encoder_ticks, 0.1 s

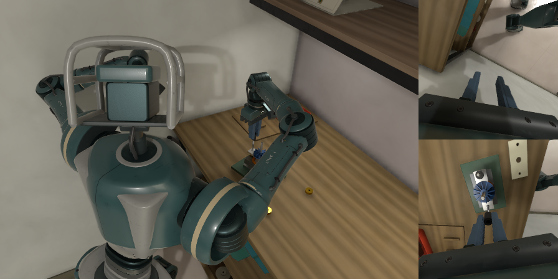R joints 104 3 -106 61 -71 84 -26, 543 3 165, 0 0 -100, -99 17 0, 15. L joints 91 79 -70 126 103 -107 -52, 330 330 221, 0 0 -100, -99 17 0, 32. Torso joints 373. Base. Camera -341 -491 930, 62 49 -62, 62 -78 1
3229,2088,844,2738,1244,3005,1752,15,3086,2950,1255,3477,3221,828,1462,32,373,0,0,2048

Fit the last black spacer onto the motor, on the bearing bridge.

3226,2088,842,2739,1242,3002,1753,10,3086,2950,1255,3476,3221,828,1461,32,373,0,0,2048
